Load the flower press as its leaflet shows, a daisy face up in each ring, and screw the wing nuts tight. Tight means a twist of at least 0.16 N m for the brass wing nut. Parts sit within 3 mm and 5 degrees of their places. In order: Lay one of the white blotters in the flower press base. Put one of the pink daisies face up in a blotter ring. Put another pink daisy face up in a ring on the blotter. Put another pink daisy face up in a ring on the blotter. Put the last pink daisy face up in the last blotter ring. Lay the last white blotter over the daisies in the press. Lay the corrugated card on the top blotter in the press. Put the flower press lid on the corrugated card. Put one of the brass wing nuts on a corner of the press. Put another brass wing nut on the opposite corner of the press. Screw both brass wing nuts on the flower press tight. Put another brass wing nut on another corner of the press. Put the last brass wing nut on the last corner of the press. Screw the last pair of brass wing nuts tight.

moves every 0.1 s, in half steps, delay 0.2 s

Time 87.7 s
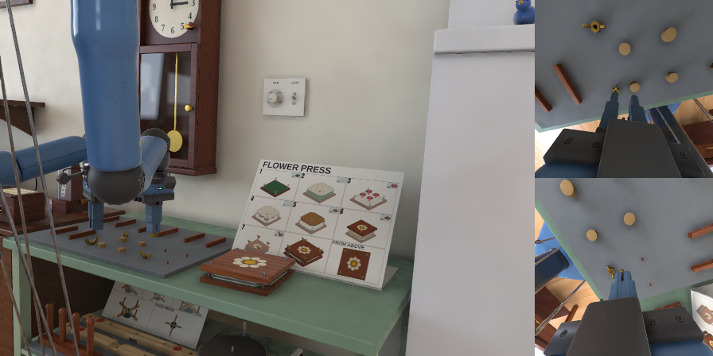C507 R430574528500600500565500576003e434529450 L388577543500600500556500417021e340531480

R496500502499570502500
R500500500499582502500
R500500500500584500500
R500498500500586500500
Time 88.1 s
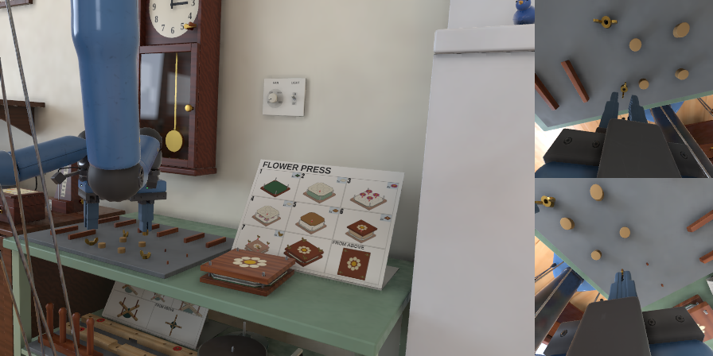C507 R426574531500600500586500550003e433528452 L385577544500600500556500417021e339531480

R500498500500586500500
R500500500500584500500
R500500500500578500500
R500500500500550500500
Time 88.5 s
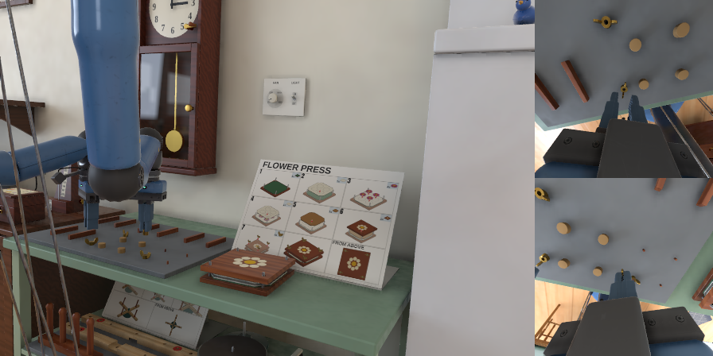C507 R426574531500600500598500479003e433528452 L385577544500600500556500417021e339531480

hold
hold
hold
L500508500
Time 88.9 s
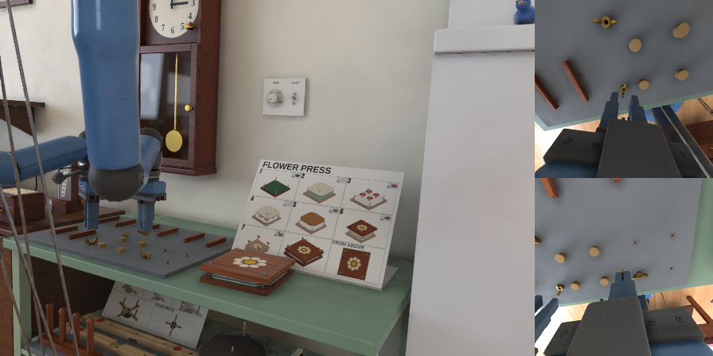C507 R426574531500600500587500451003e433528452 L385577544500600500556500417021e339531480

L502520501500498500500
L502532501500496500500
L502538501
L500530500501498498500
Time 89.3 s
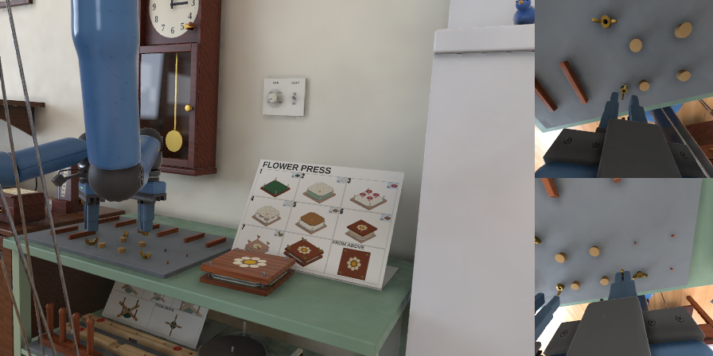C507 R426574531500600500587500452003e433528452 L385580544500600500557500418021e339531480

L498518499
L498508499
hold
hold
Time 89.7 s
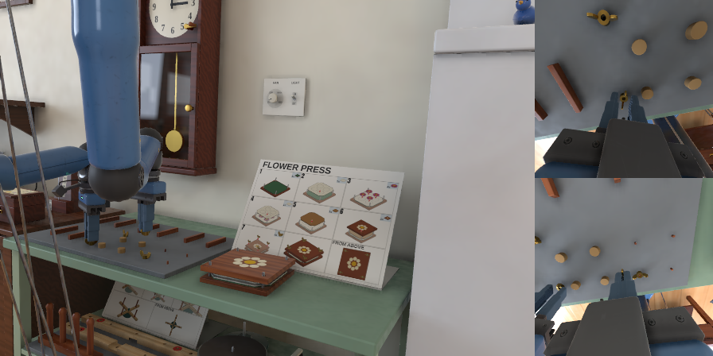C507 R426574531500600500588500452003e433528452 L385586544500600500558500419021e339531479

L500500500500500500479
hold
hold
hold
hold
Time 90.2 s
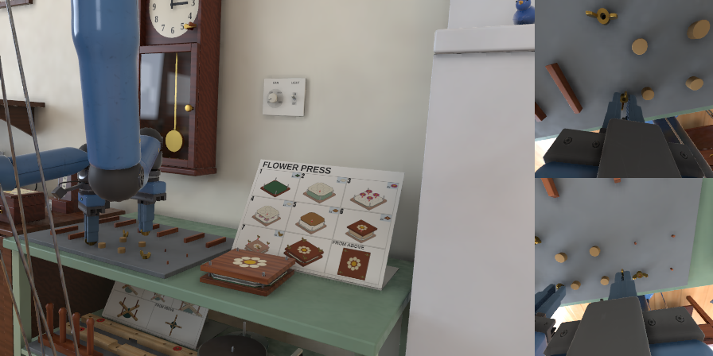C507 R426574531500600500588500452003e433528452 L385587544500600500558500419007e339531479

hold
R503498500 L500496500
R510498500500498500500 L500488500
R520498500500494500500 L500478500
R538498503500488500500 L500462500
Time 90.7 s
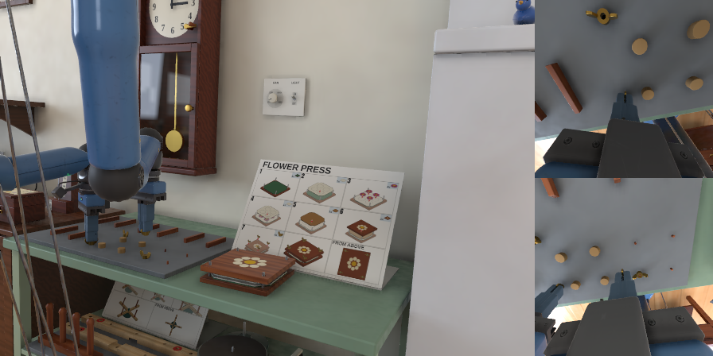C507 R426574531500600500588500452003e433528452 L385586544500600500558500419002e339531479

R554496505500484500500 L500450500
R562496504501482498500 L501456498
R565496504501480498500 L502468501499494502500
R565496507500480500500 L500482500499462502500
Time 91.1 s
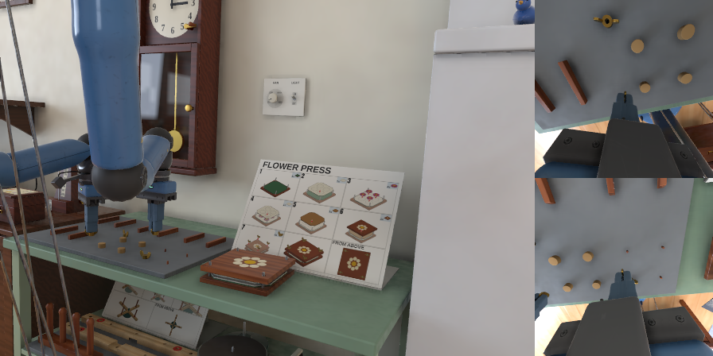C507 R434574531499600500591501459003e435528453 L385579544500600500558500419002e339531479

R565496507500480500500 L500494500500428500500
R564496505500480497500 L500500500500414500500
R564496505500480497500 L500500500500412500500
R565496507500480500500 L500500500500412500500
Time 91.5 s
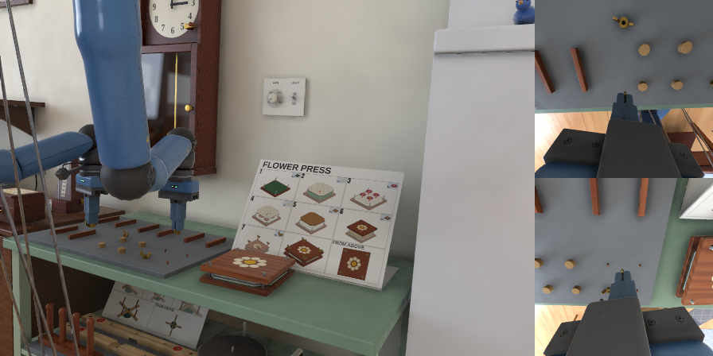C507 R449573533499600500596501474003e439528455 L385574544500600500579500439002e340531480

R566496505500480500500 L500500500500412500500
R565494507500480500500 L500500500500412500500
R564496505500480500500 L501500498500416500500
R564496505501480498500 L513498492501444498500
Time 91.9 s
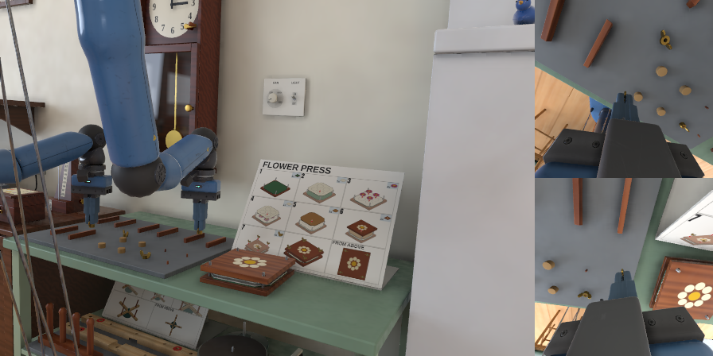C507 R463572534500600500599500489003e443526458 L385574544500600500600500502002e340531481

R565496504501480498500 L529498485501474498500
R562494504500482500500 L554496475500480500500
R556496505498482499500 L578494466500474500500
R544496505500486497500 L592494462500470500500
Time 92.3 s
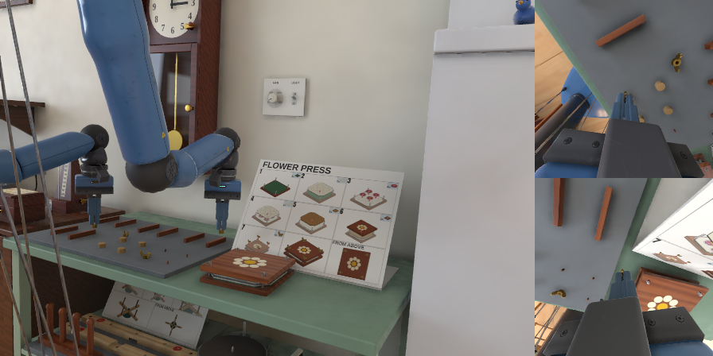C507 R478571535500600500600500505003e448524462 L388574543500600500590500544002e340531481

R528498503501486498500 L593494460498468499500
R512498501500462500500 L594492458498468499500
R503498500500434500500 L594492458498468499500
R500498497500422500500 L594492458500468497500
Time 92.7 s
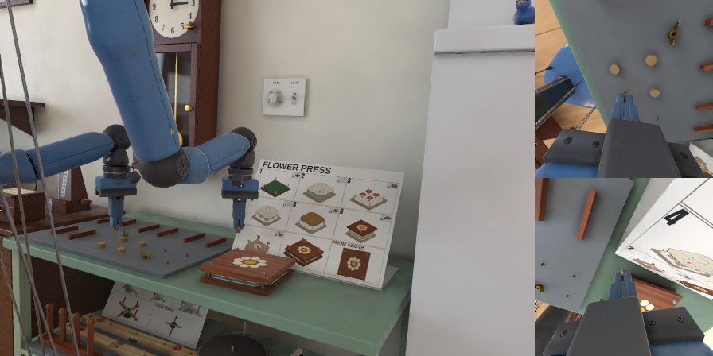C507 R487571536500600500599500517003e452522465 L407573535499600500578500562002e346531486

R498500499500420500500 L594492458500468497500
R500500500500418500500 L591494459500470500500
R500500500500424500500 L585494464500472500500
R500500500500454500500 L562494474500478497500
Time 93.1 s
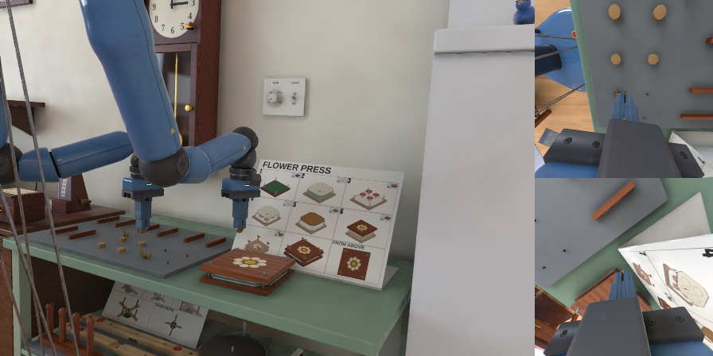C507 R488571536500600500575500566003e453522465 L428572525500600500560500580002e358529490

R498500499500484500500 L538496483500486497500
L518498493
L504498498
hold
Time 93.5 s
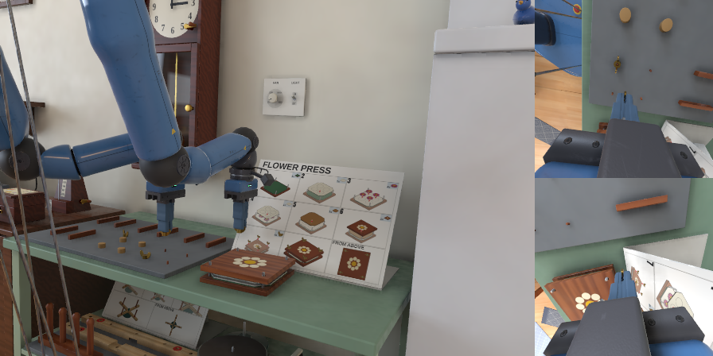C507 R488571536500600500546500589003e453522465 L442571519500600500546500589002e368526492

hold
B500499500
B498495500
B495486500
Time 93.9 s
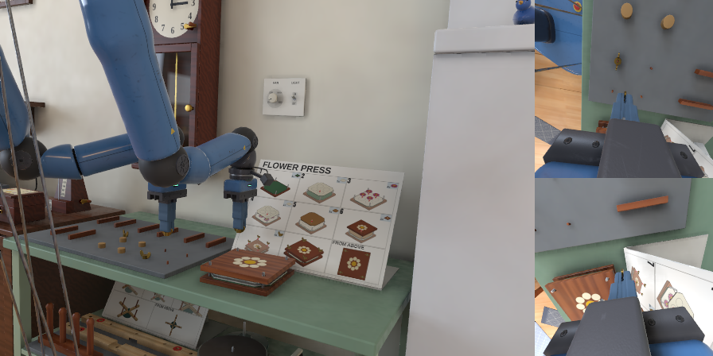C507 R488571536500600500546500589003e453522465 L443571519501600500546500589002e369526492

B491476500
B488468500
B485462499
B484458499
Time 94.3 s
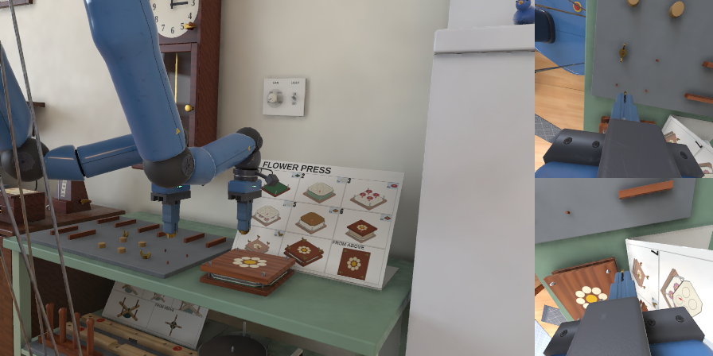C507 R492571531500600499546500589003e457522461 L447571514501600500546500589002e372526488

B484457500
B484459500
L499500502 B485462500
B488468500
